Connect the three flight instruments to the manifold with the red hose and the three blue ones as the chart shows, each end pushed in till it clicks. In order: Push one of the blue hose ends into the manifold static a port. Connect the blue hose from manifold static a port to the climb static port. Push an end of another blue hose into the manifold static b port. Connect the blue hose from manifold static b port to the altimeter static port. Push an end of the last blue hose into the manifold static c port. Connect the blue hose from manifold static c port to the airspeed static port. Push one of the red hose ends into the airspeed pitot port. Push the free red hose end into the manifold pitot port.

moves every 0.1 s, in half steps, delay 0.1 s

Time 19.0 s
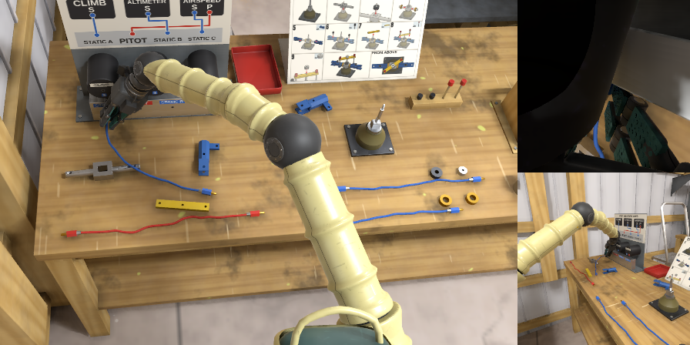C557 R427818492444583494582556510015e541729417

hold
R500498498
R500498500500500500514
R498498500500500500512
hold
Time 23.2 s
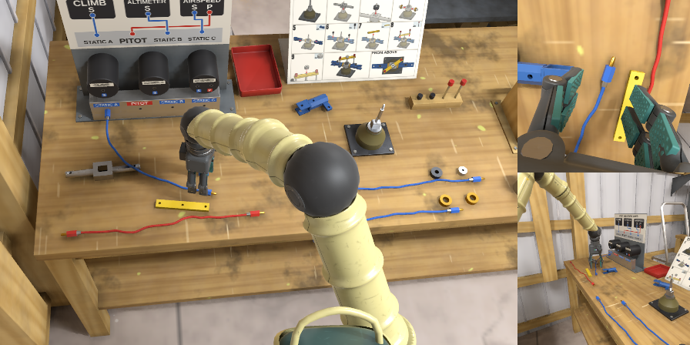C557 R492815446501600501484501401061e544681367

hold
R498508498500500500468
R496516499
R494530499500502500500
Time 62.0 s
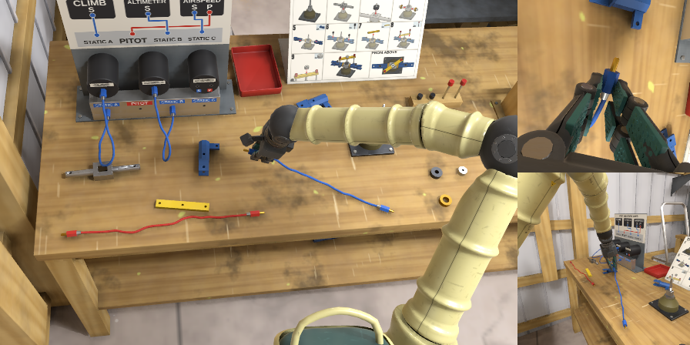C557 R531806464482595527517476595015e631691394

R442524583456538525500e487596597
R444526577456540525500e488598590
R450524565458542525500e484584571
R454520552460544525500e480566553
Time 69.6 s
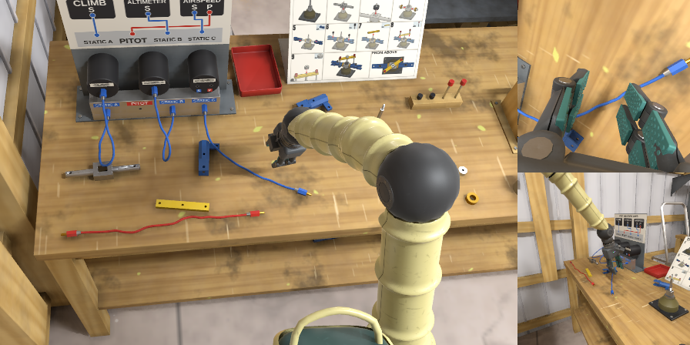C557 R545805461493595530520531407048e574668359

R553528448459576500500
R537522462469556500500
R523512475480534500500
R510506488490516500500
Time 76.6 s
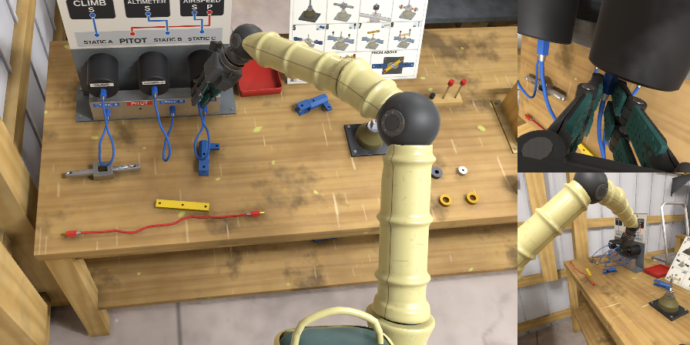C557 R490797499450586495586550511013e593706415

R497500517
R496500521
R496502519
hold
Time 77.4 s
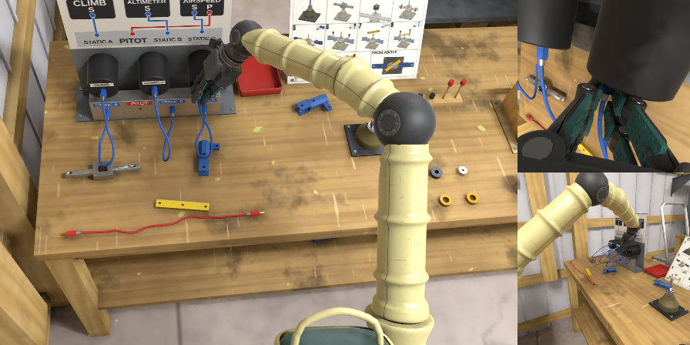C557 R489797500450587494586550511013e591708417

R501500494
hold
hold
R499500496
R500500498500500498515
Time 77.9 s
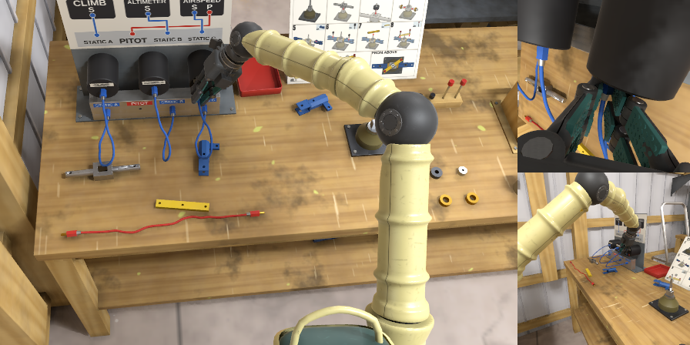C557 R489797500450586495586550511013e592707416

R500500498500500498514
hold
hold
hold
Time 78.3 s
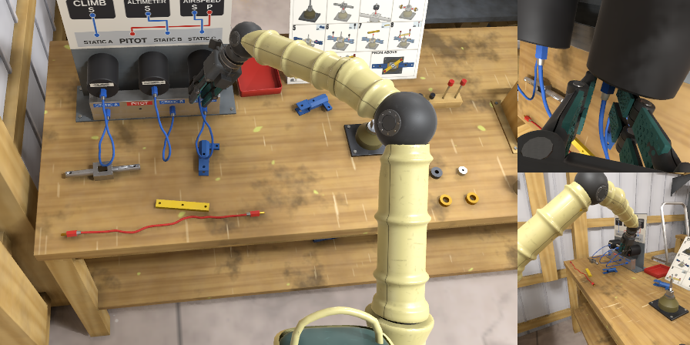C557 R490797500451587495586550511028e591707416

hold
R502494500
R507488496
R515476483
R524468467500502500500
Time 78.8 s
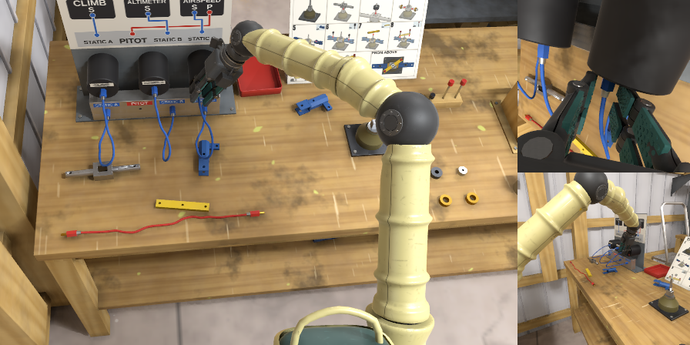C557 R490796500451587495586550511028e592706415

R529470445502512500500
R534482428504522497520
R538496415505534493500
R540510408504548491500
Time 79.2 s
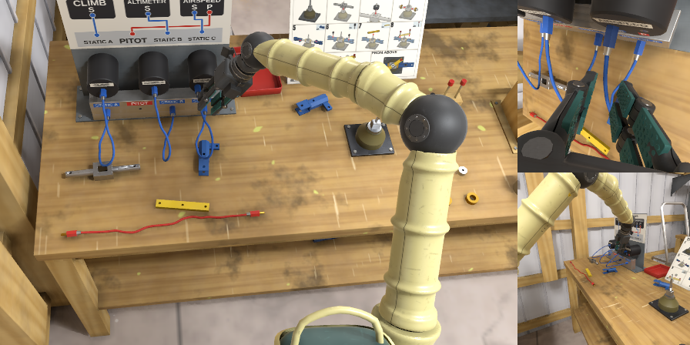C557 R497790487451587502587549502034e599695405

R541524404506562489500e453404371
R545532403507570486500e429414365
R548538406503570485500e408430370
R547540409497570486500e391450377
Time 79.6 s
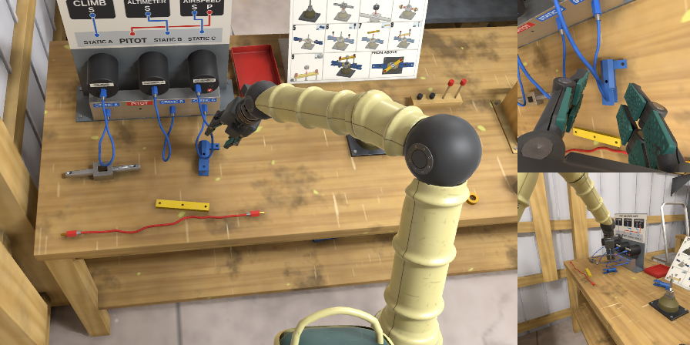C557 R506795469462589524584544468048e592675379

R545542413487566484500e386470395
R542542416478562484500e390488414
R538544417469560486500
R536542419463558487500
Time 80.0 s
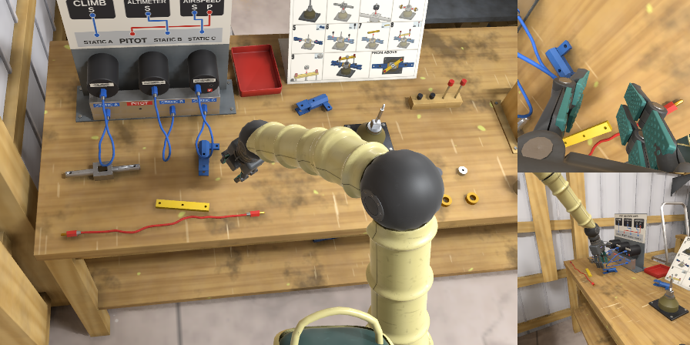C557 R517805448487595529557531424048e570668356

R533540424461552490500
R529538431463548491500
R520528449472536493500
R510518467481522496500
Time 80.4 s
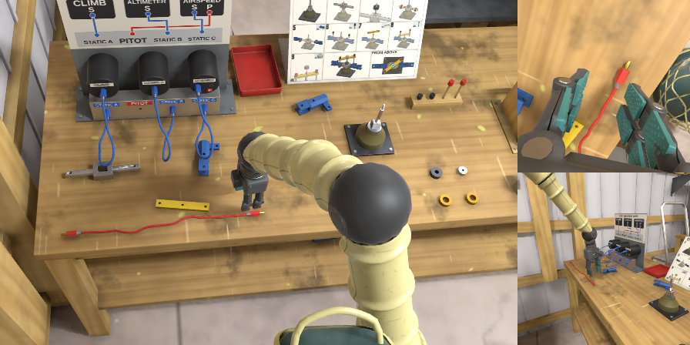C557 R524813432499600506525506403048e558669351

R505508485
R501502496496502499500
hold
hold
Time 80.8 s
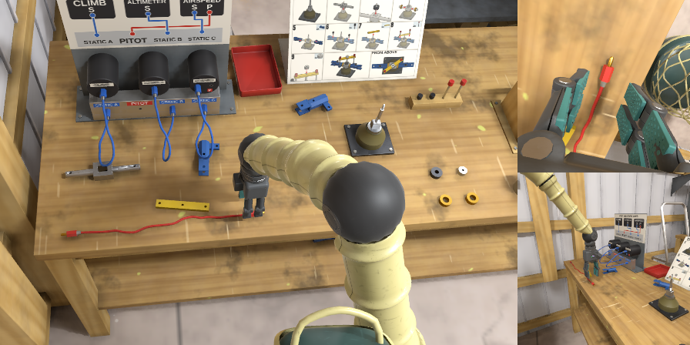C557 R525815429501600500518500402048e556670352

hold
hold
R498508498500500500482
R496518499
R496532499500502500500
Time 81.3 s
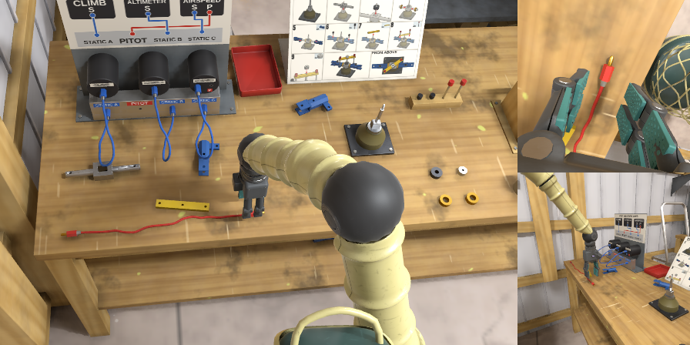C557 R525815429501600500518500402048e556670352

R496542499
R496542499500502500500
R498536498e489514527
R498528498e494510522
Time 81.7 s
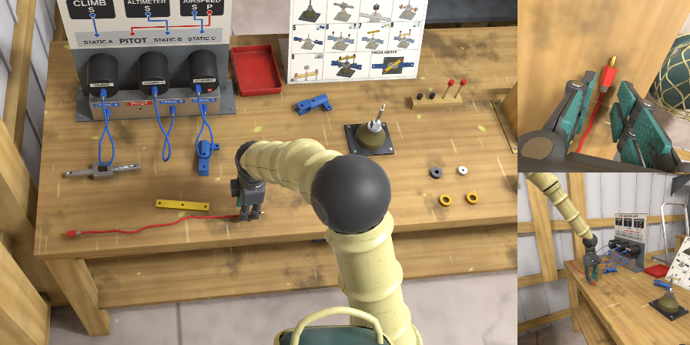C557 R524824429501600500517500401030e552673357

R500524498e495508517
R500518500e496506511
R500510500e497504507
Re497504505
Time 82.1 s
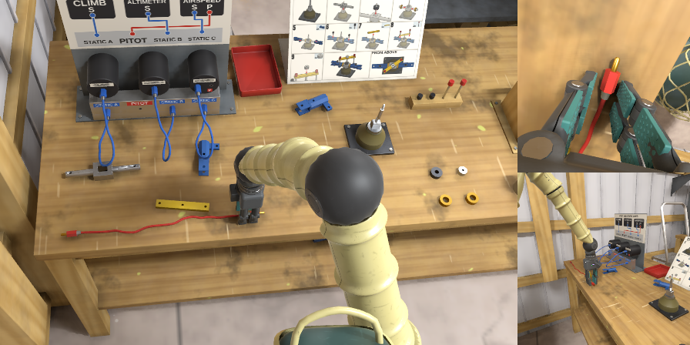C557 R524828429501600500517500401029e551675361

R500508500500500498471
hold
R500508498
hold
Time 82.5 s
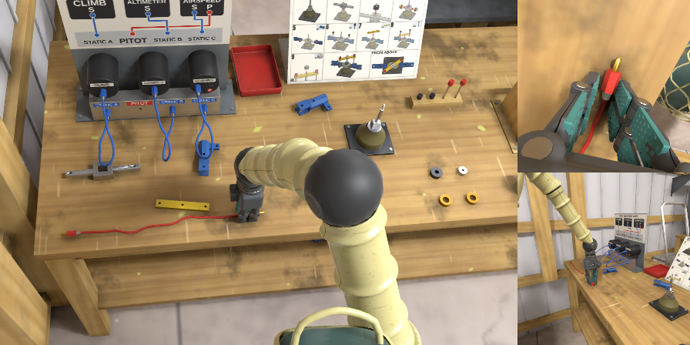C557 R524828430501600501517501401023e551675361

hold
hold
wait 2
R499496496
R499482496
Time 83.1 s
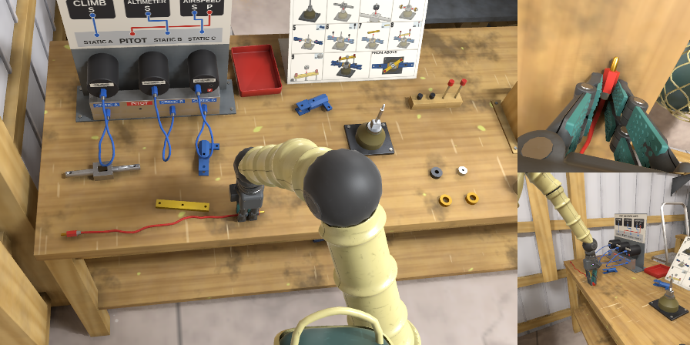C557 R524829430501600501517501401016e550675361

R496454501
R495430503
R494420501e525474454
R493418504
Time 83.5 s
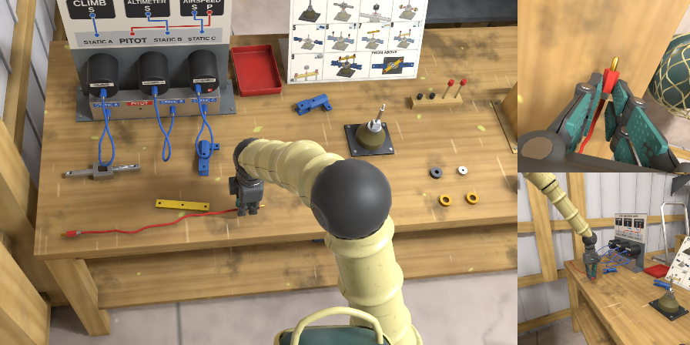C557 R523818429501600501517500401016e552672354

R491418508500500502500
R489422515505498503500
R485426534514494507500
R479432555525488511500
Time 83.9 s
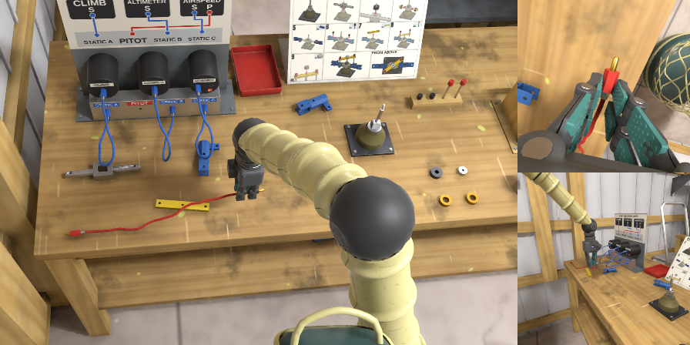C557 R521800432499600503518503402016e558667344

R471438579534482517500
R466446593539478521500
R459454600533474522500e565496550
R453464598522470520500e574506583
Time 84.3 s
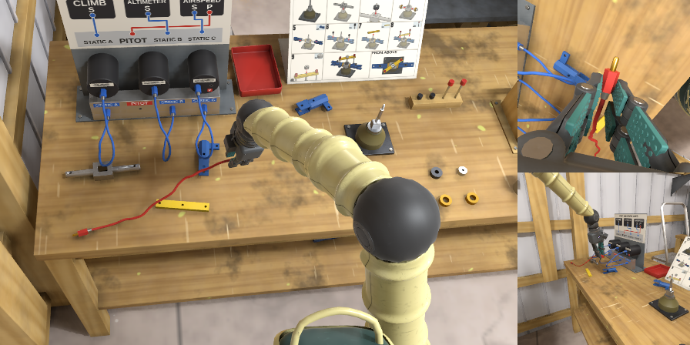C557 R515787449485595526530529409016e565665343

R446478597508466519500
R442490596497462517500
R437498593487458515500
R439502590482456512500
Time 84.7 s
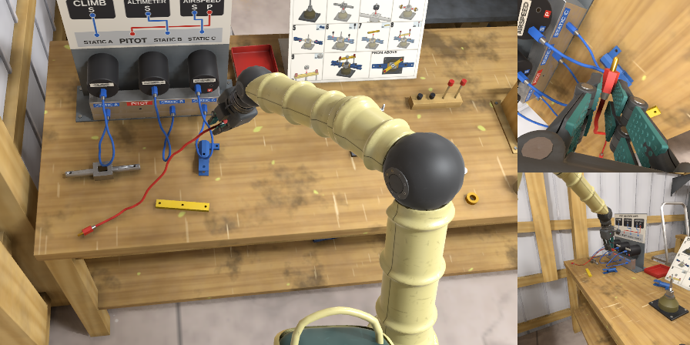C557 R503782470468592522548536420016e580669366

R448508582484456511500
R459512570490456512500
R478518553501456516500
R496524540510456518500
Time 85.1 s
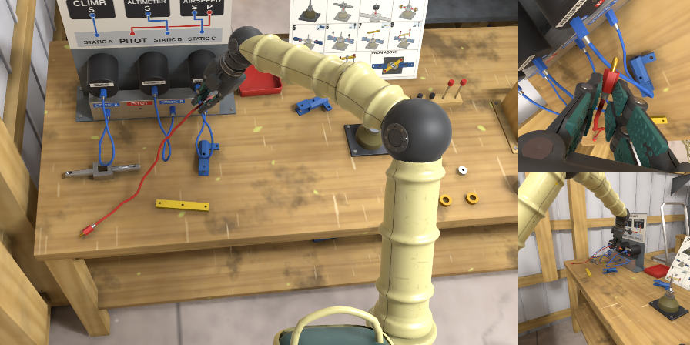C557 R493784486458591500570533437016e587686396

R512528526519456521500
R522530516525456521500
R527532511527456523500e600560547
R527530511527456523500e598568547
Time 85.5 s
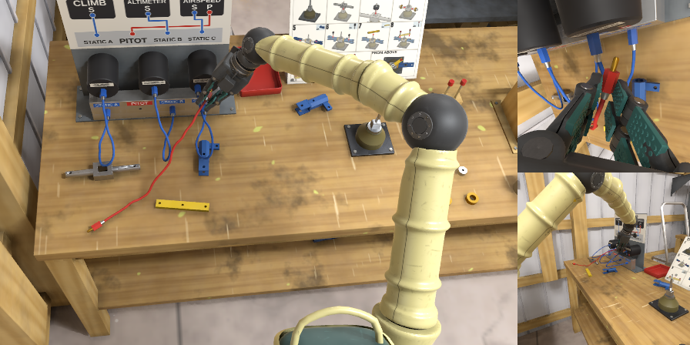C557 R496790492446584497580551468016e602699409

R527532513525458521500e589572545
R524530509522462520500
R517522505517470515500
R511512504512480510500
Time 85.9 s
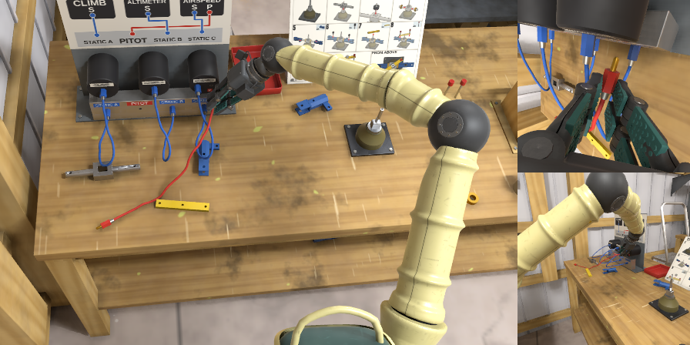C557 R501797494435576494576565502015e621713418

hold
hold
R500500498500500500500
hold
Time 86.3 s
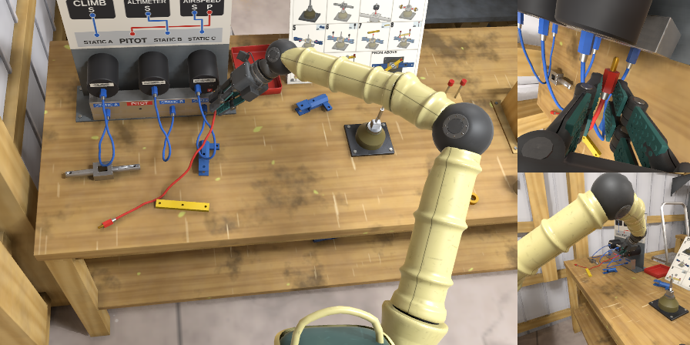C557 R502798495434574493574567509015e625718421

hold
R497494505
R494488511
R494488511
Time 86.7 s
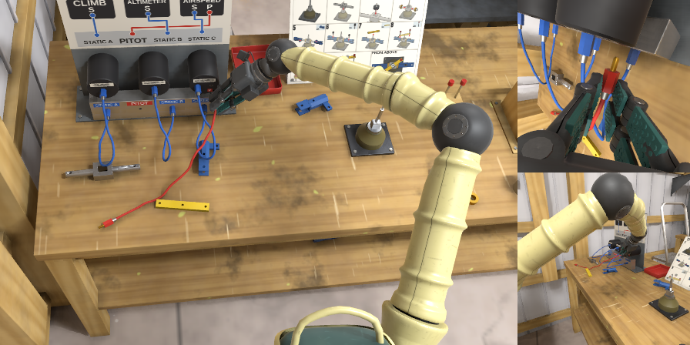C557 R502798495433574493574567509015e625718421

R494492511
R494496509
R493502507
R491504506
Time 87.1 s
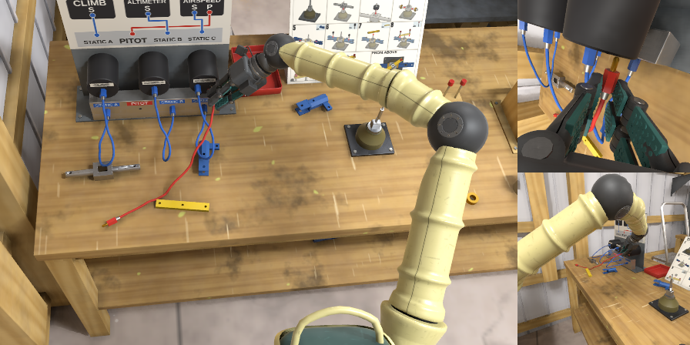C557 R501796497434574492574567509015e623718421

R491504506
R493502507
R498500511
hold
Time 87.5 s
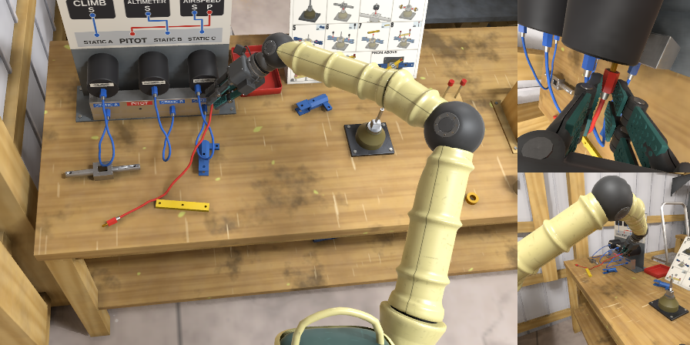C557 R500797499434574493574567509016e621719422

hold
hold
R497500507
R499502513
R497502517
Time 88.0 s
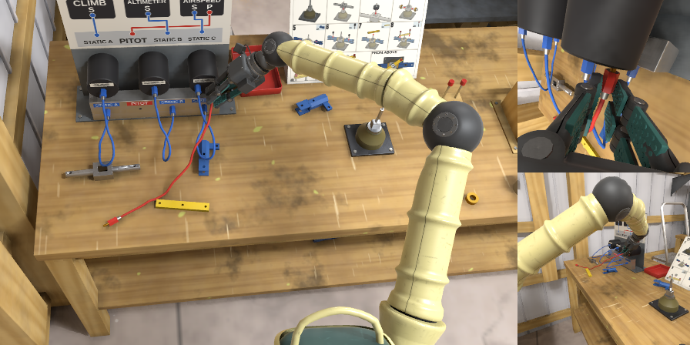C557 R500797500433574493574567510015e621720423

R496502521
R496502519
hold
hold
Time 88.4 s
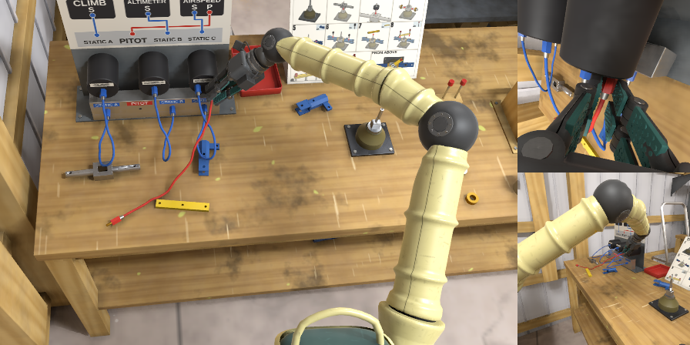C557 R500797502434574491574567510016e619721424

R499502504
R500502498
R501500496
R501500494
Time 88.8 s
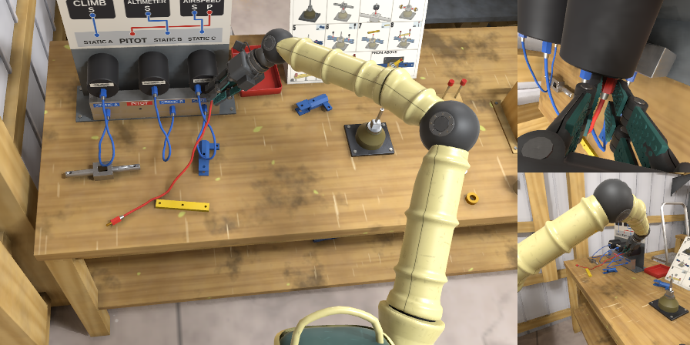C557 R500797502433574492574567510015e620721424

hold
hold
R499500496
R500500498500500500514
R500502498500500500512
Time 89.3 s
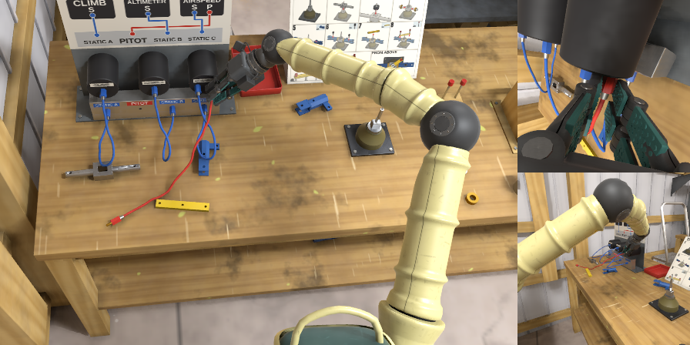C557 R500797502433574493574567510015e620720423

hold
hold
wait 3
R498498500
R498498498
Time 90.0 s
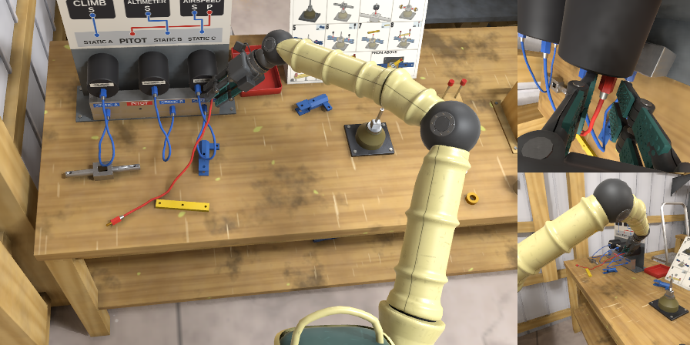C557 R500797502433574493574567510028e620720423

hold
hold
hold
R504494499
R511486494
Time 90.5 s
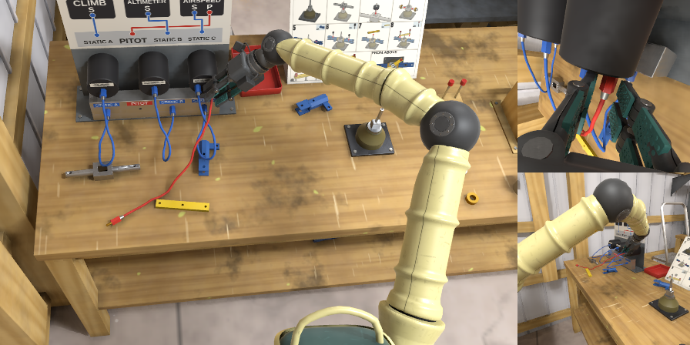C557 R500797502433574493574567510028e620720423

R520476479
R525468462504496497500
R515468442513488493500
R497474425522478487520
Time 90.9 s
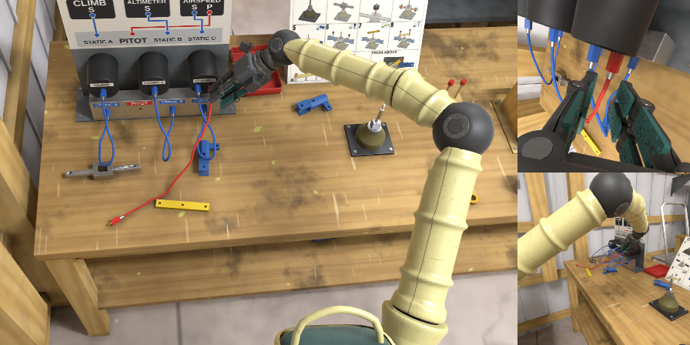C557 R504792496434575493574566513028e624717420

R470480416534466479500e477436456
R450484414547456472500e447426452
R431488412557446468500
R421490412562440465500
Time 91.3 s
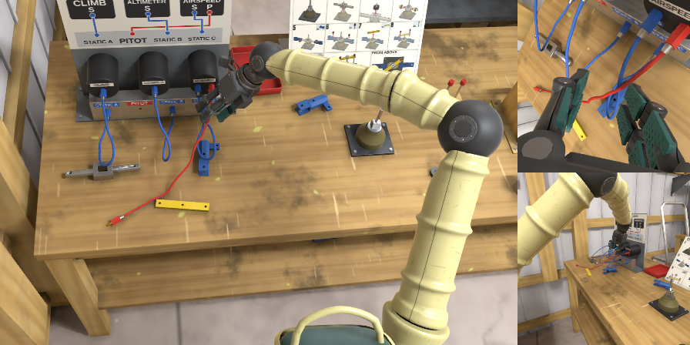C557 R497788478449586501574544550048e621703410

R417494413564440464500
R418498417561440467500
R423506422547440470500
R427518425533442471500e415478464
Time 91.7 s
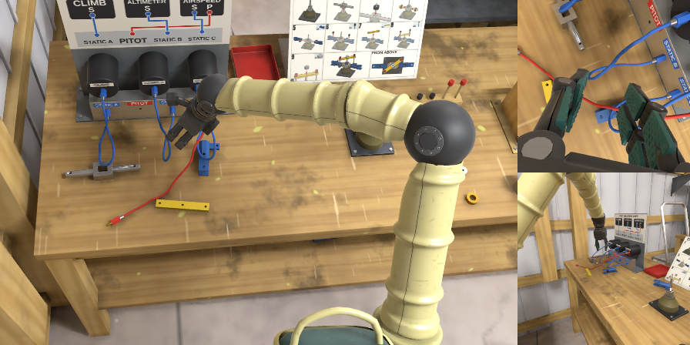C557 R479787460466591523547495588048e597685394

R433532432519444474500e434506499
R435544434505444476500
R440552437495446476500
R443556440491448475500
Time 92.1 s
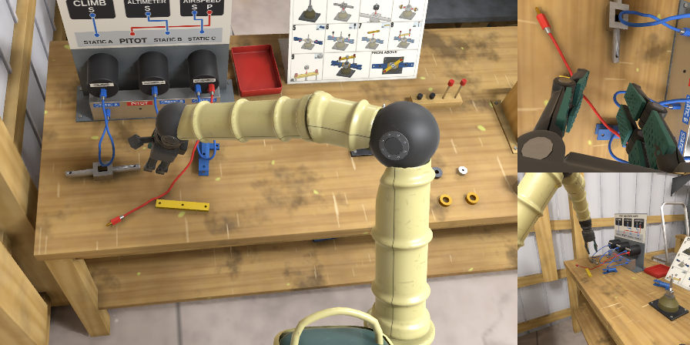C557 R466793446474594523509479597048e581685393

R443556440489448476500
R443556440489448476500
R446554444489450476500
R450550447489454478500e429560533
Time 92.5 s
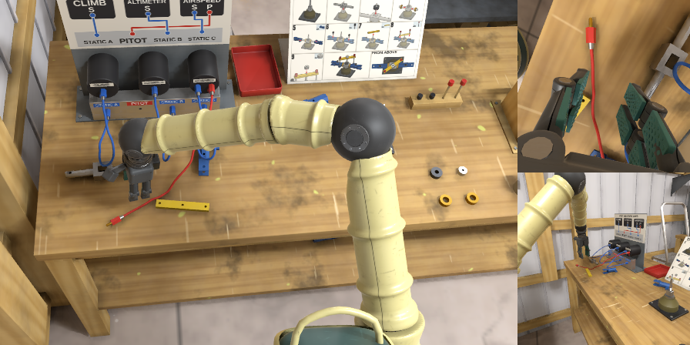C557 R452807431489599506463490592048e567697403

R461538459490466484500
R476524474494478491500
R489510486
R497502495500498500500
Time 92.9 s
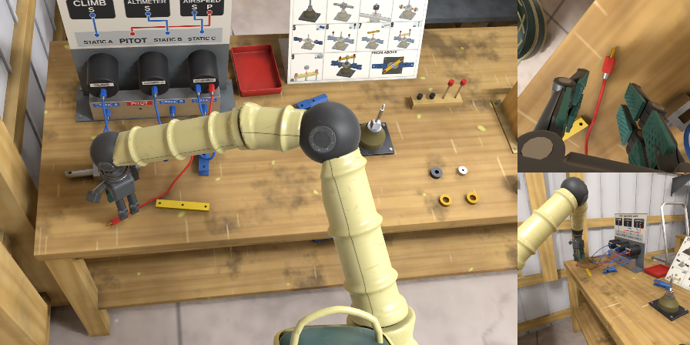C557 R445815424499600499442500582048e554707407

hold
hold
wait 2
R500508500500500500482
R498518500
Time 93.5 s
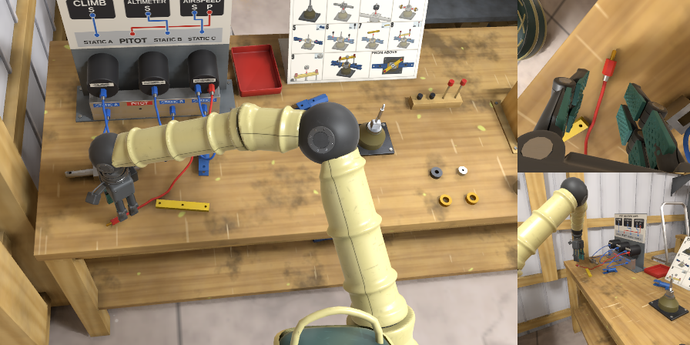C557 R444815423499600499442500582048e554707407

R496530501
R494540499
R496540499
R498536500
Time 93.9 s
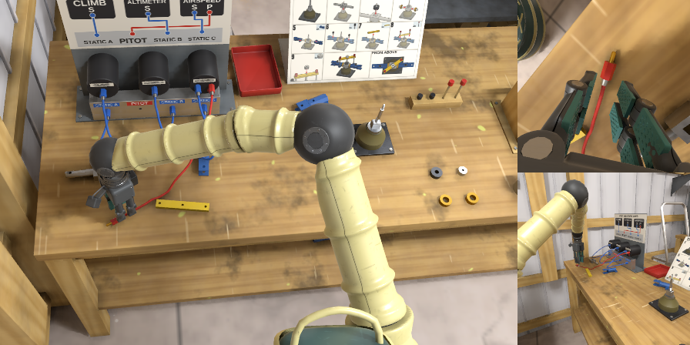C557 R444821424499600499442500581030e551709408

R500528500
R502524500
R500516498
R500510498
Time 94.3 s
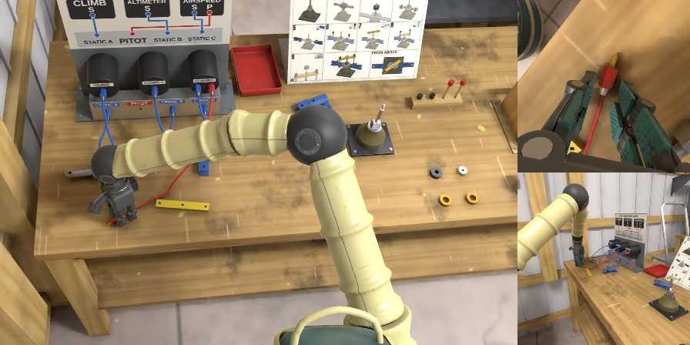C557 R444827424499600499442500581030e549712409

R500506500
hold
R500502500500500500471
hold
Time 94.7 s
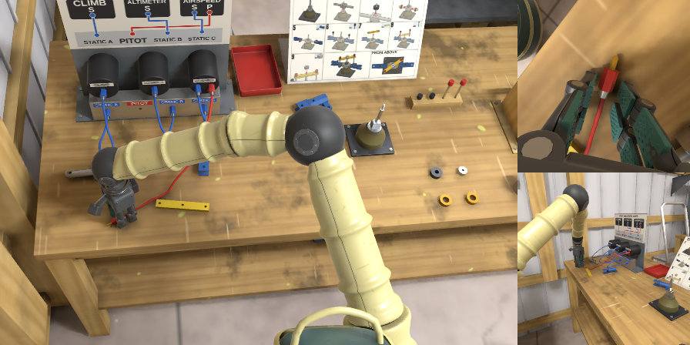C557 R443829424499600500442500581029e549712409

hold
hold
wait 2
R500490502
R501478504
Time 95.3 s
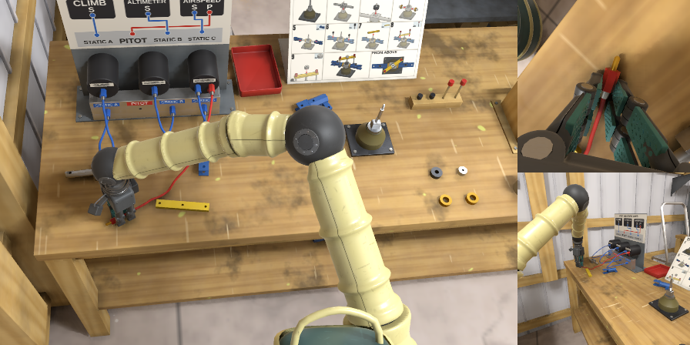C557 R443829424499600500442500582016e549712409

R502456510500504502500e520488500
R501442516501512506500
R502438528502528512500
R503444536504546518500
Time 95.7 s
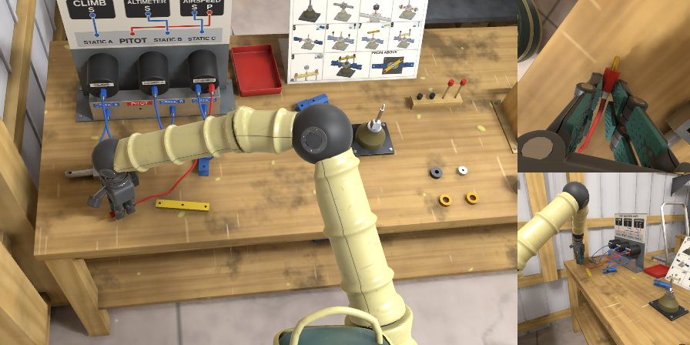C557 R444821426497600500445498584016e553709409

R503450546504562528500
R505456554505574534500
R506458558507582533500
R504460558506584529500e496438431
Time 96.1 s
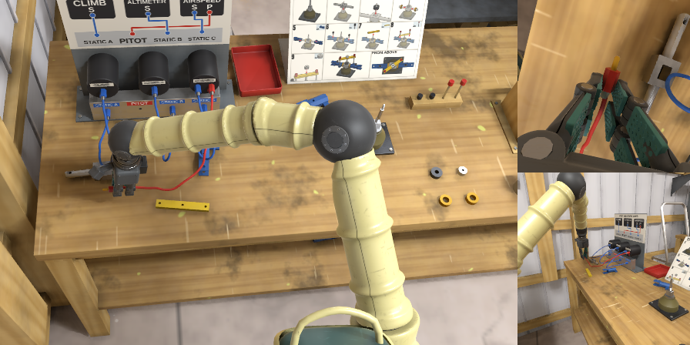C557 R445810436480598508487490599016e560699403

R506466558504584522500e470448424
R509474562500584512500
R508482560493584497500
R508488558487582486500
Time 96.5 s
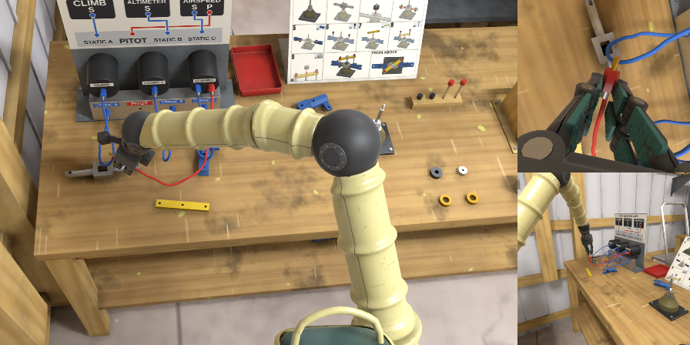C557 R446802449474593525549491586016e555689388

R510496557481582477500
R509502555476578474500e411564516
R507512554476568474500e424578538
R508520558479558478500
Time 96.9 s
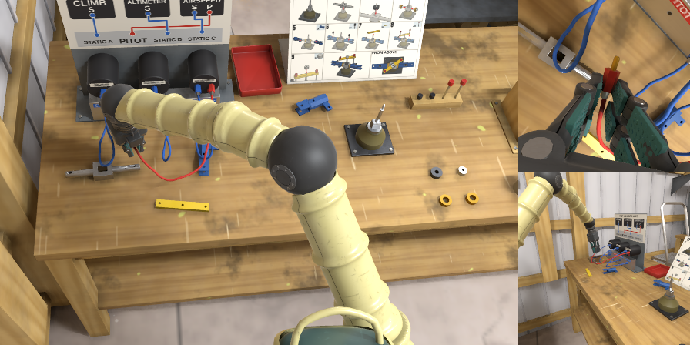C557 R448800461501598519589491544015e537696385

R506530560484542483500
R504540560489526488500
R503550563494514493500
R503554563
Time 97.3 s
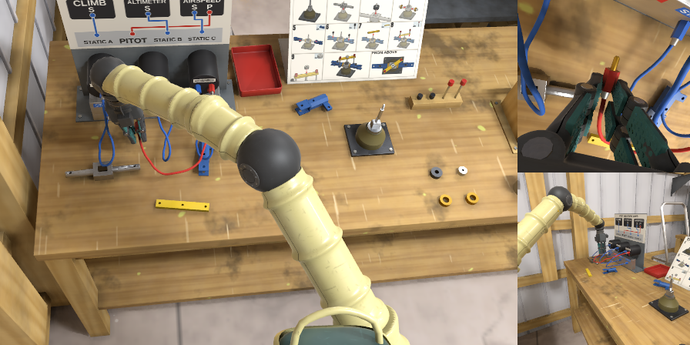C557 R449806474517598504597483515015e526714395

R503548555
R503538542
R501524526
R501514514
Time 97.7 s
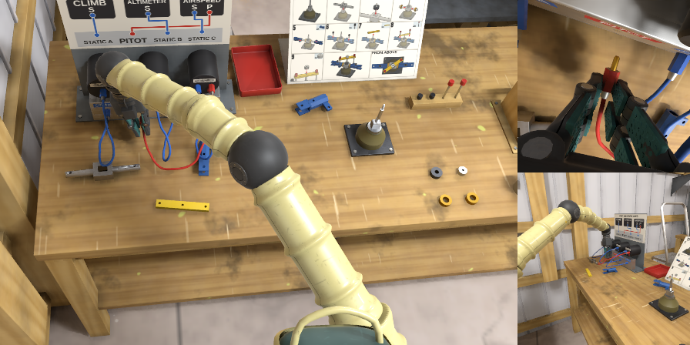C557 R450816485518598502597482512015e523727403

hold
R500500502
hold
hold
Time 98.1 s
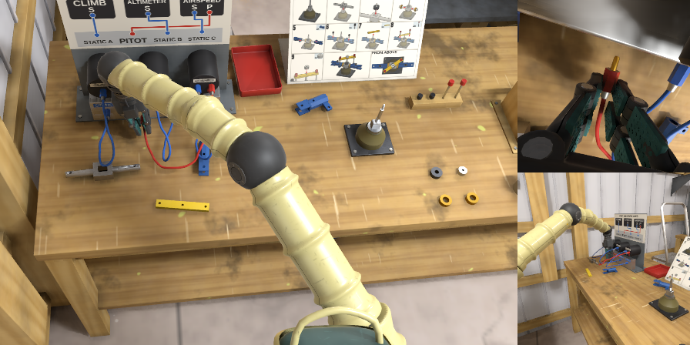C557 R450818487518598503597482513015e523729405

R495496503
R489494508
R490496510
R492500510
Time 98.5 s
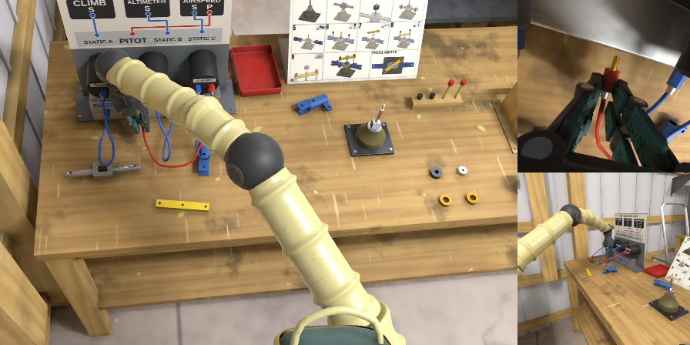C557 R449817489518598503597482513015e522731405

R496502509
R498504509
R498508509
R498510509
